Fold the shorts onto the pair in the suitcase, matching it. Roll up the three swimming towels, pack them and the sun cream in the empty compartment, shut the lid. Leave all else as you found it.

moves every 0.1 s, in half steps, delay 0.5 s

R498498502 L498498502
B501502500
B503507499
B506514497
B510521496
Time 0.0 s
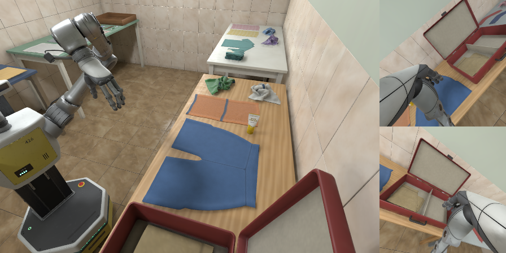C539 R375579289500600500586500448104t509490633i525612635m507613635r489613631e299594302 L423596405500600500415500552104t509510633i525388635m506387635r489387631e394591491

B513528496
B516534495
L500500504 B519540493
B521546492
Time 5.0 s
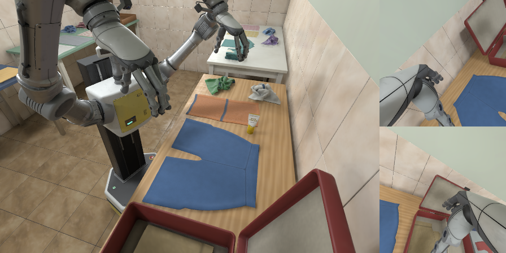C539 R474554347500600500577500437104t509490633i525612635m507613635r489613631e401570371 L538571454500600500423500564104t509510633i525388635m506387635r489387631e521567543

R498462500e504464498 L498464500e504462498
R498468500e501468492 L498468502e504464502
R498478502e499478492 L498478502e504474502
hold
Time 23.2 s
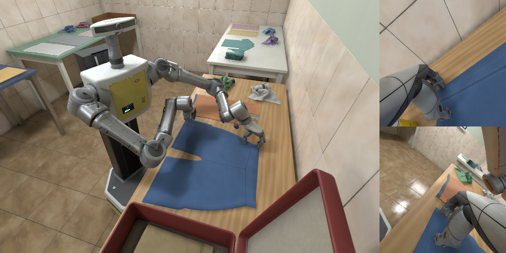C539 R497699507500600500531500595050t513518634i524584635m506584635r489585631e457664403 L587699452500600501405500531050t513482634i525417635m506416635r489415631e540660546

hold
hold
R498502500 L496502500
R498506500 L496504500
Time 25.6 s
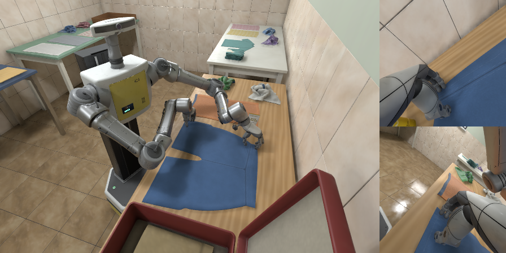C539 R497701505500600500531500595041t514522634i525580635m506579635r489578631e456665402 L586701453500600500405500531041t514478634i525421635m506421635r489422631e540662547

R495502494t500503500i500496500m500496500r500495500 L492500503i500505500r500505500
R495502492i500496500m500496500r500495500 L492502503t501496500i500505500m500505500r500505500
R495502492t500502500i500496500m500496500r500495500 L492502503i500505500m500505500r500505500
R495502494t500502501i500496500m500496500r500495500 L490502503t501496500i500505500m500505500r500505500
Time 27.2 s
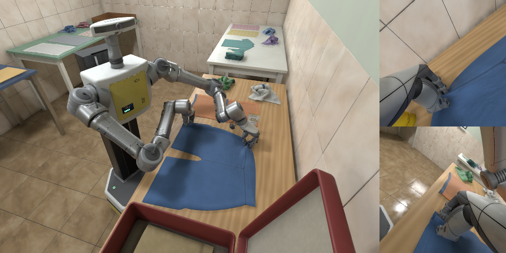C539 R495701502500600500531500595010t516535635i525562636m507560636r489553632e454665399 L582701454500600500405500531006t516464635i525441636m507443636r489448632e539662548

Rt506544479i494479489m499488493 Lt507453475
Rt507547475i494477487m498487492 Lt507454475i494525487
Rt506545475i493478488 Lt507454475
Rt506545476m496487493 Lt506455475
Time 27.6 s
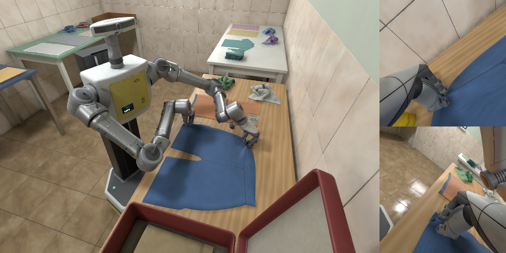C539 R495701502500600500531500595004t516535635i525556636m507555636r489551631e454665399 L582701454500600500405500531002t516464636i525447635m507444636r489449632e539662548

Rt506544476i494477488 Lt506455475
Rt506544476m496486493 Lt506455475
R496498498t506544476 L500498500t506455475
R496488496t506544476 L500490498t506455475
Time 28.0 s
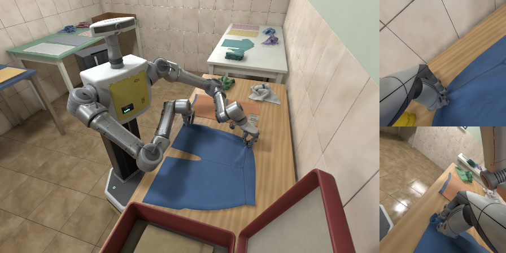C539 R495701502500600500531500595000t517539635i526553635m509554635r489551631e454665399 L582701454499600500405499531000t516461635i525446636m502447635r489451631e539662548

R495474494t506544476m498486492 L498480496t506455475
R493460493t506544476i494476487 L495468492t506455475
R493448487t506544476 L493460489t506455475
R490438481t506544475 L493456487t506455475e512478485
R489436475t506544475i493475487 L492454483t506456475
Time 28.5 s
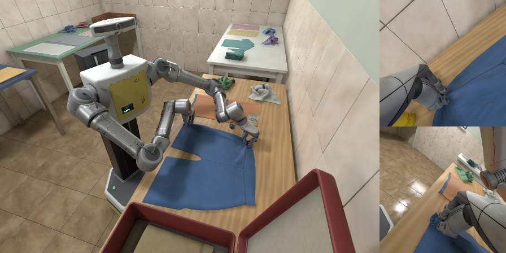C539 R495701502500600500531500595000t517540635i525553635m507554636r489551631e454665398 L582701454499600500405499531000t517461635i525446636m502447635r489451631e539662548

R489440473t506544475e502470478 L492456481t506456475
R487444469t506544475 L491458477t506456476
R484446464t506544475 L489460473t506456476
R483450458t506545475m497486492 L489462471t506456476
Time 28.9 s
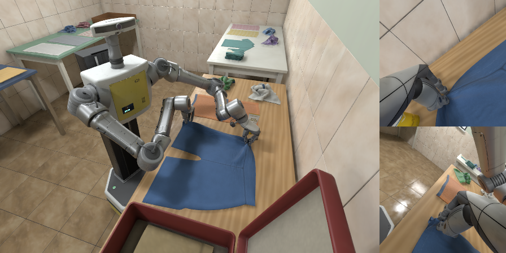C539 R495693500500600500531500595000t517541635i525554635m508554636r489551631e456661396 L582695452499600500405499531000t517460635i525446636m503448634r489451631e540660546

R481452454t506545475 L488464467t506456476
R481454452t506545475 L486466463t506456476
R480456450t506545475 L486468463t506456476
R480458448t506545475 L486470463t506456476
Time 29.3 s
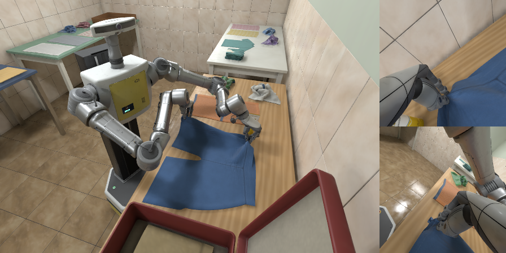C539 R493681495500600500531500595000t517541635i526553635m508554636r489551631e456654391 L581687449499600500405499531000t517460635i525446636m503448634r489451631e543656542

R480460448t506545475m499486492 L486470465t506456476
R480462448t506545475 L486470461t506456476
R478462446t506545475 L486472461t506456476
R478466444t506545475 L484476460t506456476
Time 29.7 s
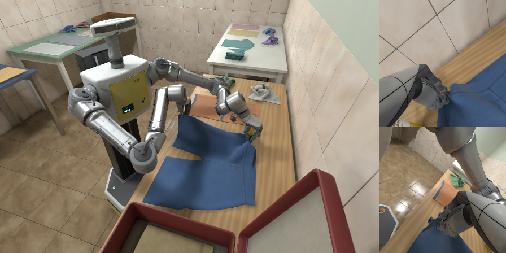C539 R489669483501600500531500595000t517541635i526553635m506554636r489551631e453647382 L578679441499600501405499531000t517460635i525446636m503448634r489451631e545653534

R478472444t506545475 L484478460t506456476
R478476442t506545475e456492463 L484480460t506456476e499484456
R477478440t506545475 L485482457t506456476
R477480438t506545475 L485484455t506456476
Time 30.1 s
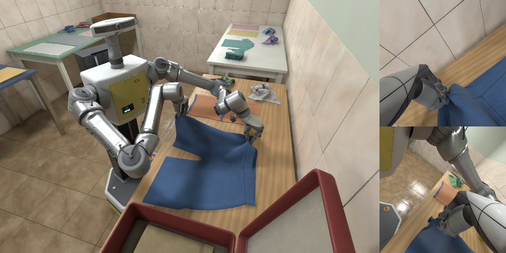C539 R485661472501600500531500595000t517541635i526553635m507554636r489551631e446641372 L576672433499600501405499531000t517460635i525446636m503448634r489451631e545651525

R477484436t506545475 L483486456t506456476
R477488438t506545475 L483490458t506456476
R477494438t506545475 L483494458t506456476
R477502438t506545475 L483500458t506456476
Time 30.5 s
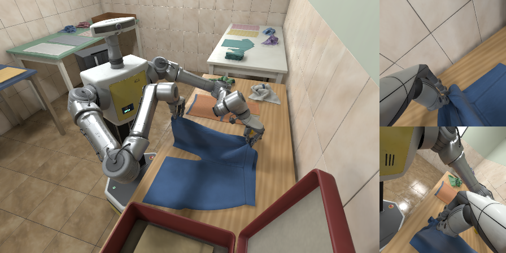C539 R481654459501600500531500595000t517541635i526553636m508554636r489551631e437637363 L573668424499600501405499531000t517460635i525446636m503448634r489451631e545648515

R477508438t506545475 L483502456t506456476
R477512438t506545475 L483506456t506456476
R477512440t506545475 L485508457t506456476
R480516442t506545475 L486510459t506456476
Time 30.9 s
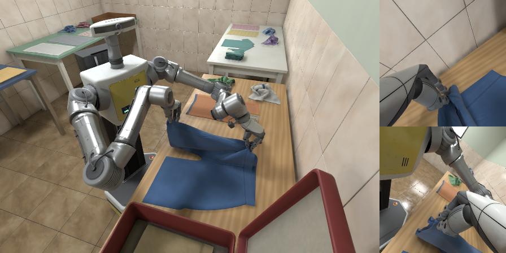C539 R477651445501600500531500595000t517541635i526553636m508554636r489551631e425635355 L570666414499600501405499531000t517460635i525446636m503448634r489451631e544646505

R480520442t506545475 L486512461t506456476e486494463
R480524444t506545475 L486516461t506456476
R480526446t506545475 L486516463t506456476
R481528452t506545475 L486518467t506456476
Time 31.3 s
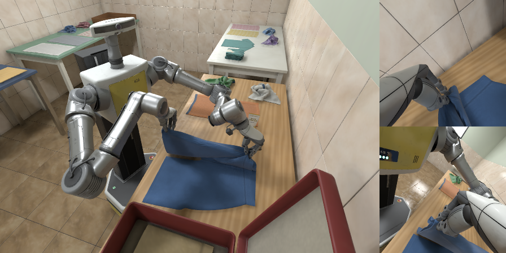C539 R472652431501600500531499595000t517541635i526554636m508554636r489551631e411636349 L566667404499600501405499531000t517460635i525446636m503448634r489451631e541645496

R484526462t506545475 L491516473t506456476
R489520471t506545475 L494514481t506456476
R494514481t506545475 L495510487t506456476
R495508490t506545475 L497504494t506456476
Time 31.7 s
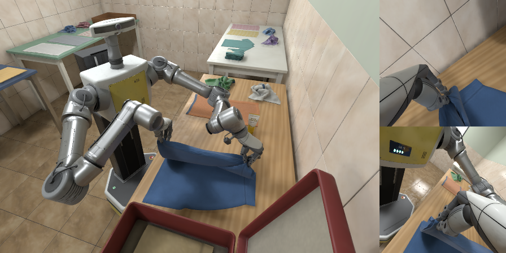C539 R468657417501600500531499595000t517541635i526554636m508554636r489551631e397639346 L563670394499600501405499531000t517460635i525446636m503448634r489451631e538644488

Rt506545475 Lt506456476
Rt506545475 Lt506456476
Rt506545475 Lt506456476
Rt506545475 Lt506456476
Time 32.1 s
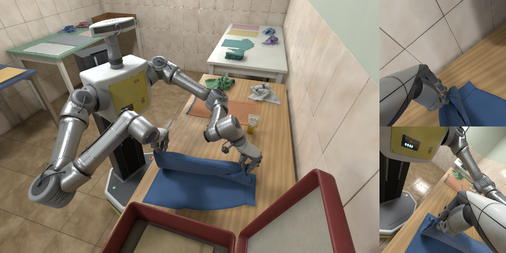C539 R464663408501600500531499595000t517541635i526554636m508554636r489551631e387641345 L561674387499600501405499531000t517460635i525446636m503448634r489451631e534645482

Rt506545475 Lt506456476
Rt506545475 Lt506456476
Rt506545475 Lt506456476
Rt506545475 Lt506456476
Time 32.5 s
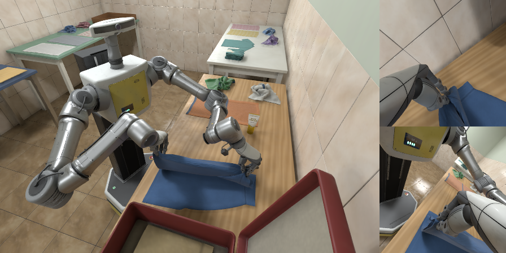C539 R464664406500600500531500595000t517541635i526554636m508554636r489551631e385642345 L561675386499600501405499531000t517460635i525446636m503448634r489451631e534646481

R498500500t506545475 L498500500t506456476
R497504494498500500500t506545475 L498502496502500498500t506456476
R495508487496500500500t506545475 L495504492504500498500t506456476
R492512481t506545475 L495508487504500498500t506456476
R489518475496500502500t506545475 L492512483506500497500t506456476
R489524471494500503500t506545475 L492516479508500497500t506456476
R489528469494500503500t506545475 L491518477510500497500t506456476
R487530469492500503500t506545475 L492518479510500497500t506456476
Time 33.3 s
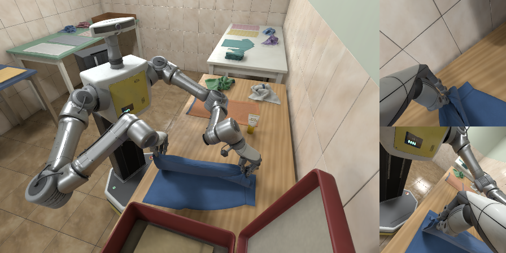C539 R464665405500600499531501595000t517541635i526554636m508554636r489551631e385642345 L560675386500600502405500531000t517460635i525446636m503448634r489451631e533646481

R489530473492500501500t506545475 L492520481508500497500t506456476
R491532477494500501500t506545475 L492522483508500497500t506456476
R492534479492502503500t506545475 L494522483510500495500t506456476
R492536481490502503500t506545475 L494522485510500495500t506456476
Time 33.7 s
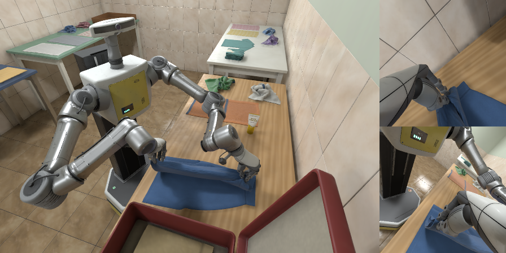C539 R461670399499600496531504595000t517541635i526554636m508554636r489551631e381642345 L559679381502600507405500530000t517460635i525446636m503448634r489451631e530645475

R492536483490500503500t506545475 L495522487510500495500t506456476
R492536485490500503500t506545475m497485492 L495524487511502495500t506456476
R495540487488500503500t506545475 L495526489512502497500t506456476
R495542489488500503500t506545475 L495528489512500497500t506456476
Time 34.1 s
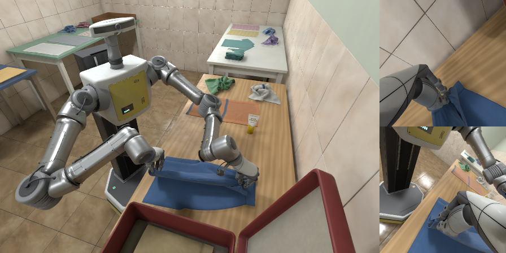C539 R459678392498600492531509595000t517541635i526554636m508554636r489551631e376644345 L557684376504599515405499530000t517460635i525446636m503448634r489451631e524644467

R495540492488500503500t506545475 L497526490510500495500t506456476
R495534494490500503500t506545475 L497522494508500495500t506456476
R498526496492500503500t506545475 L498518498508500497500t506456476
R498520500494500501500t506545475 L498512500506500497500t506456476e457488473
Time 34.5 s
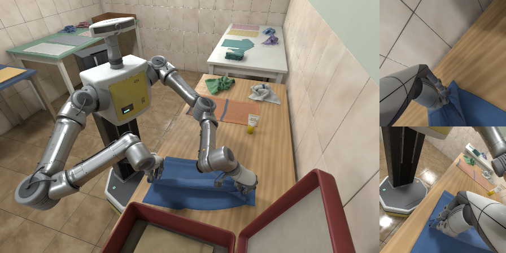C539 R458685388495599486531515594000t517541635i526554636m508554636r489551631e374646346 L556689373507597523405499531000t517460635i525446636m503448634r489451631e516643459

R498512502496500500500t506545475 L498504502t506456476e474492485
Rt506545475 Lt506456476
Rt506545475 Lt506456476
Rt506545475 Lt506456476
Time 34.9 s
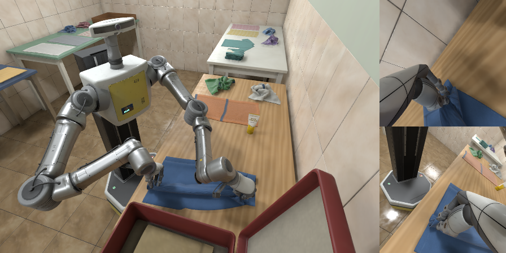C539 R457695384493597478530524592000t517541635i526554636m508554636r489551631e374650347 L556696371509595531405499530000t517460635i525446636m503448634r489451631e506642451

Rt506545475 Lt506456476
Rt506545475 Lt506456476
R501490506502500500500t506545475 L499494510t506456476
R501480510504500500500t506545475 L502486514t506456476
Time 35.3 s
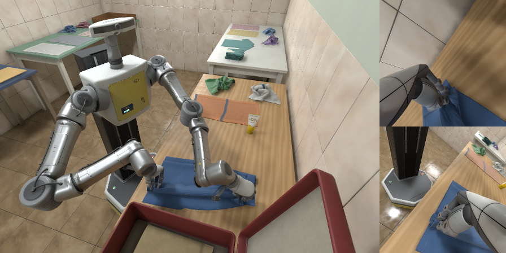C539 R457697384492597475530526592000t517541635i526554636m508554636r489551631e374651347 L556697370510594533405499530000t517460635i525446636m503448634r489451631e500641447

R502468516506500497500t506545475 L502478518t506456476
R504458520508502497500t506545475 L504470522t506456476
R507448525512502497500t506545475 L505462526t506456476
R509440531514500496500t506545475 L505458530t506456476
R510440535514500496500t506545475 L508458533t506456476
R510442539516500496500t506545475 L508460535t506456476
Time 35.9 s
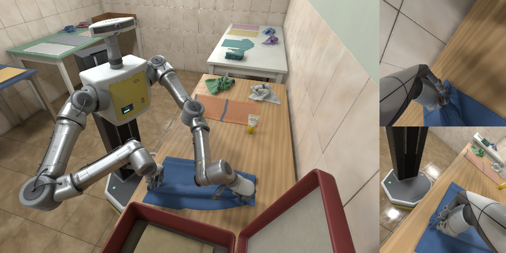C539 R457695385493597477530524592000t517541635i526554636m508554636r489551631e374650347 L556696370510594533405499530000t517460635i525446636m503448634r489451631e503641449

R513444541515500494500t506545475 L508460535t506456476
R513448541515500494500t506545475 L510462533t506456476
R513452541514500496500t506545475 L510464535t506456476
R513454545510500497500t506545475 L510466537t506456476e529488529
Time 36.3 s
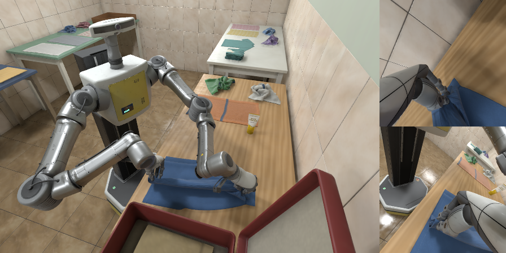C539 R459685390496599485531516594000t517541635i526554636m508554636r489551631e376647346 L557689375510594533405500530000t517460635i525446636m503448634r489451631e513640455

R514454551508500497500t506545475 L513466541t506456476e532486531
R516454553506500499500t506545475 L513464543t506456476
R516454557506500499500t506545475 L511466543500500500500t506456476
R516456559506500497500t506545475 L511468545t506456476
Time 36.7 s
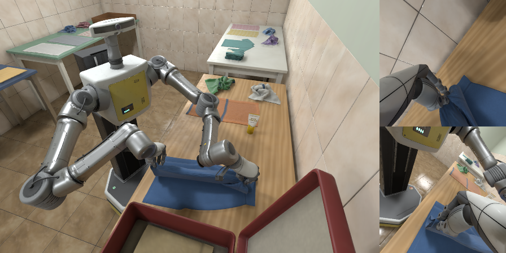C539 R462673399500600496531504595000t517541635i526554636m508554636r489551631e380644345 L559681381510594533405500530000t517460635i525446636m503448634r489451631e521638462

R518464558506500497500t506545475 L513474547t506456476
R519470560506500499500t506545475 L513478547t506456476
R519480562506500499500t506545475 L513484547t506456476
R519488562t506545475 L513490547t506456476
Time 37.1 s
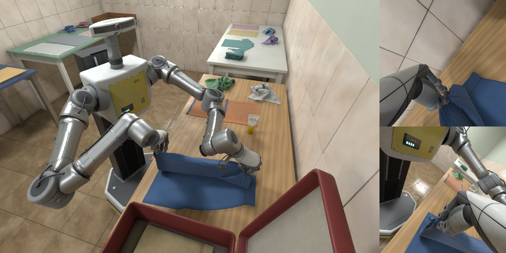C539 R464664408501600502531498595000t517541635i526554636m508554636r489551631e388642345 L561675388510594533405500530000t517460635i525446636m503448634r489451631e528636470

R519494562502500498500t506545475 L513494549t506456476
R519496564t506545475e556512520 L513498549t506456476
R516498559t506545475e553514522 L513500543t506456476
R514500551t506545475 L510502535t506456476
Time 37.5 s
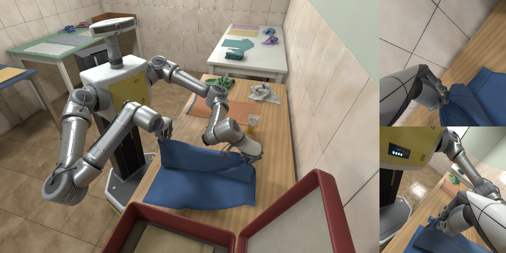C539 R469655422502600506531494595000t517541635i526554636m508554636r489551631e399640346 L564669398510594533405500530000t517460635i525446636m503448634r489451631e534636478

R508500537t506545475 L505502526t506456476
R505498526t506545475 L504502520t506456476
R502498514t506545475 L501500510t506456476
Rt506545475 Lt506456476
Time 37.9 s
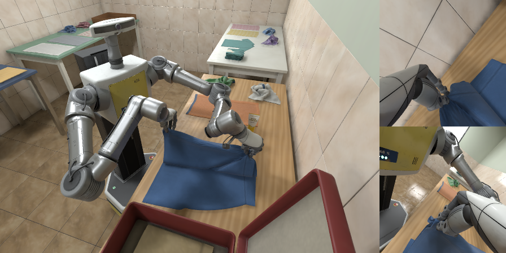C539 R474654436503600508531492595000t517541635i526553636m508554636r489551631e412641350 L568668408510594532405500530000t517460635i526446636m503448634r489451631e539638487

R498498502t506545475 Lt506456476
Rt506545475 Lt506456476
Rt506545475 L498498502t506456476
Rt506545475 Lt506456476
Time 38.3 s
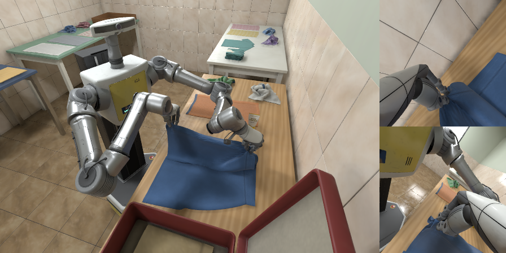C539 R476654444503600507531492595000t517541635i526553636m508554636r489551631e420641354 L570668414510594533405500530000t517460635i526446636m503448634r489451631e541639493

Rt506545475 L498498504t506456476
R498500502t506545475 L500500504t506456476
Rt506545475 Lt506456476
R498498502t506545475 L498498502t506456476
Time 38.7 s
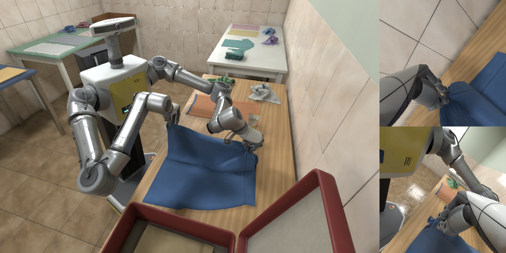C539 R476654445503600508531492595000t517541635i526553636m508554636r489551631e421641354 L570669414510594533405500530000t517460635i526446636m503448634r489451631e541639493

Rt506545475 Lt506456476
Rt506545475 Lt506456476
R498498500t506545475 L498498500t506456476
R495500492t506545475 L497498494t506456476
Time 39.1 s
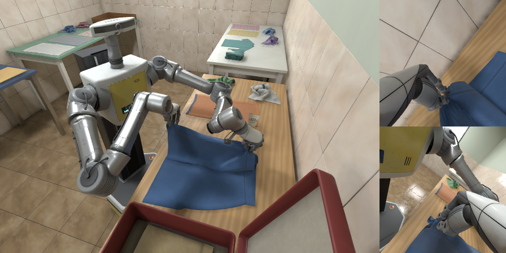C539 R476654445503600508531492595000t517541635i526553636m508554636r489551631e421642354 L570669415510594533405500530000t517460635i526446636m503448634r489451631e541639493

R492500481t506545475 L495498489502500500500t506456476e496488482
R487502469t506545475 L490500481t506456476
R486506461t506545475 L487502473502500498500t506456476
R483510452t506545475 L486504467504500498500t506456476
R480512444t506545475 L486506463t506456476
R478516444t506545475 L486508461504502498500t506456476
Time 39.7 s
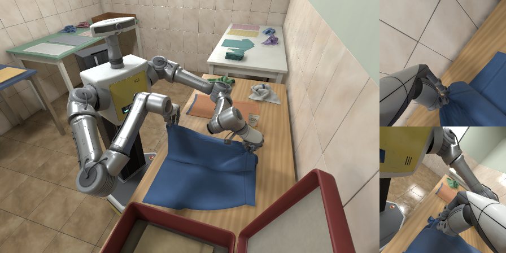C539 R476654443503600508531492595000t517541635i526553636m508554636r489551631e420642354 L570669414510594533405500530000t517460635i526446636m503448634r489451631e541639493

R480518448t506545475 L486510463t506456476
R483520452t506545475 L486512467502500498500t506456476
R483522454t506545475 L489514471504500498500t506456476
R483524456t506545475 L489514471t506456476
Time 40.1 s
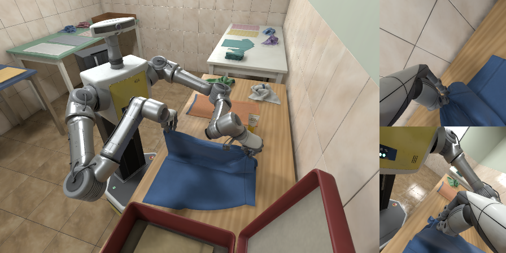C539 R473656434503600508531491595000t517541635i526553636m508554636r489551631e411643350 L567670407511593536405499530000t517460635i526446636m503448634r489451631e539638486

R485524457t506545475 L489516471502500500500t506456476
R486526461498502502500t506545475 L491516475504500498500t506456476
R486530463496502502500t506545475 L491516477t506456476
R488532465t506545475 L491518477502502498500t506456476
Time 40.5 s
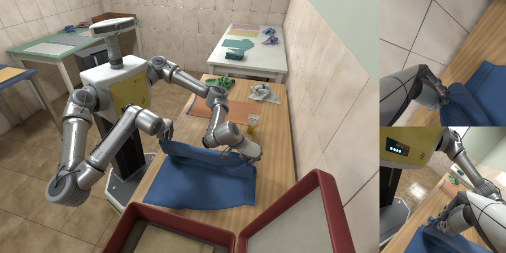C539 R469660422503600508530491595000t517541635i526553636m508554636r489551631e398644347 L565673399512592538405500530000t517460635i526446636m503448634r489451631e534637478

R488536467496500500500t506545475 L492522479504502498500t506456476
R489540469494500501500t506545475 L492526481t506456476
R489544471494500503500t506545475 L492528481502500500500t506456476
R489548473496500502500t506545475 L494530483504500500500t506456476
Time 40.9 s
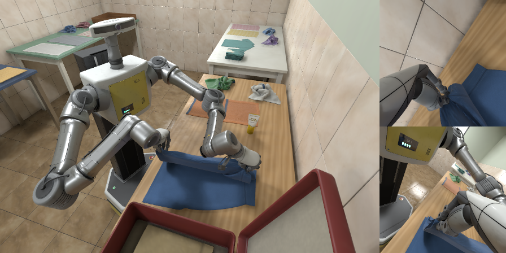C539 R466667412503600508531492595000t517541635i526553636m508554636r489551631e388647346 L563677393513590541405500530000t517460635i526446636m503448634r489451631e528638470

R489550473496500500500t506545475 L494532483504500498500t506456476
R489554475494500501500t506545475 L492534485t506456476
R491554477t506545475 L495534487502500498500t506456476
R494548483496500502500t506545475 L497532490502500498500t506456476
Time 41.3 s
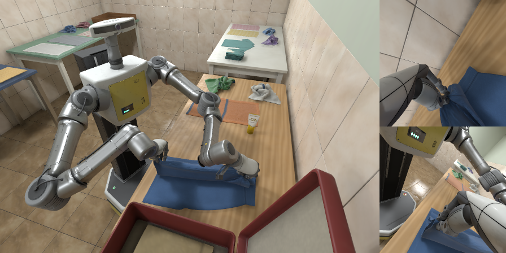C539 R463676404502600505531495595000t517541635i526553636m508554636r489551631e380649347 L561683387514589543405500531000t517460635i526446636m503448634r489451631e522639464

R495540487496500502500t506545475 L495526492502502498500t506456476
R495530492496500500500t506545475 L498518496t506456476
R496520496t506545475 L498512498t506456476
R498510500t506545475 L498504502500500500500t506456476
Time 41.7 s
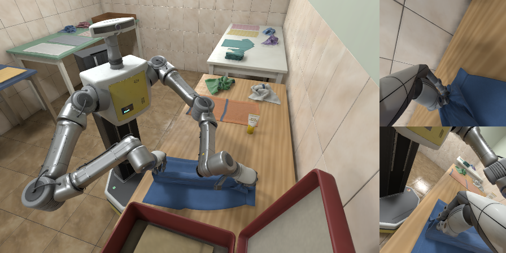C539 R461686398501600502531497595000t517541635i526553636m508554636r489551631e375653348 L560689383514588546405499530000t517460635i526446636m503448634r489451631e515641457

Rt506545475 Lt506456476
Rt506545475 Lt506456476
Rt506545475 Lt506456476
R498498502t506545475 Lt506456476
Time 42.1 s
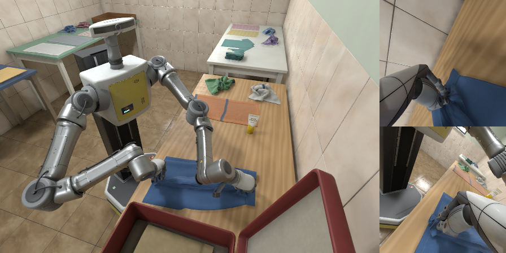C539 R460696394500600500531500595000t517541635i526553636m508554636r489551631e372656349 L559696381515587547405500531000t517460635i526446636m503448634r489451631e508643452

R495500492492500503500t506545475 L500500502496500500500t506456476
R492502481483502506500t506545475 L500500500492500501500t506456476
R489502475479502508500t506545475 L500500498490500503500t506456476
R489502473479500508500t506545475 L500500498488500503500t506456476
R492502483485500506500t506545475 Lt506456476
Rt506545475 Lt506456476
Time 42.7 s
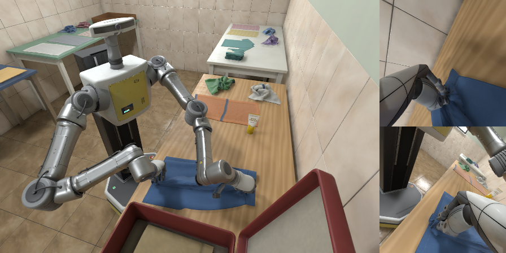C539 R460697394501600500531500595000t517541635i526553636m508554636r489551631e371657350 L559696380515587548405500531000t517460635i526446636m503448634r489451631e506643451

Rt506545475 L500498504t506456476
Rt506545475 Lt506456476
Rt506545475 Lt506456476
Rt505539479i494479489m497489493r500502500 Lt505462481i495519491m503507496r500494502
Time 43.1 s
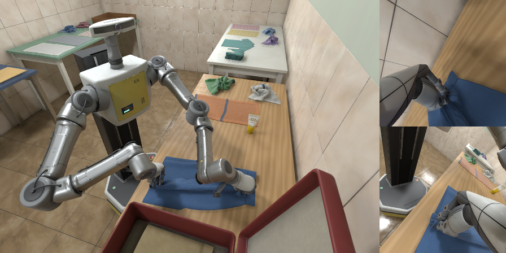C539 R458698387496599486531514594000t517541635i526553636m508554636r489551631e372654348 L559697379513590542405500530000t517460635i526446636m503448634r489451631e509644453

R496498502498500502500t502519492i497496497m498501497r500510501 L502498504498500500500t500487494i499499499m504490501r499480504
R496498500496500502500t499495499i500513501m499512499r500517500 Lt497516500i501476501m503472502r499466503
R498498500494500503500t498487500i500517501m500514500r500514500 L502498504498500500500t496526500i501473500m501472501r500472500
R498498500492500503500t497484500i500518499m500517500r500511499 L502500504t495530500i499475499m500479499r501486498
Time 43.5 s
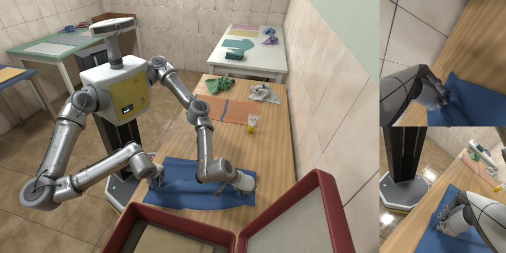C539 R458698386495598483531517594000t517541635i526553636m508554636r489551631e373653348 L559697378513590541405500530000t517460635i526446636m503448634r489451631e509644454

R498496498490502503500t498489500i500511498m499514500r500507500 L500500504496502502500t498515499i499486498m500489499r501493497
R498496496490502503500t500497500i500506498m499511500 L500498502t499504499i499495499e502494500
R498496496490500503500i500499500m500501500 L500496502496500500500t500499500
R497496494490500503500m500496501 L500496502
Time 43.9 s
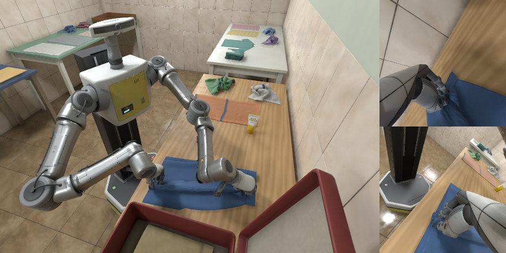C539 R457698386494598481530519593003t517541633i525561636m507561634r489564631e373653348 L559697378513591540405500530016t516464634i526434637m506430636r488425634e509644454

R497498494490500503500t500501500i500497501 L500498504496500502500
R497498492490500503500m500497500 L502498502496500502500t500499500
R497498492490500503500 L502498502496500500500
R497498492492500503500 L500498502496500500500
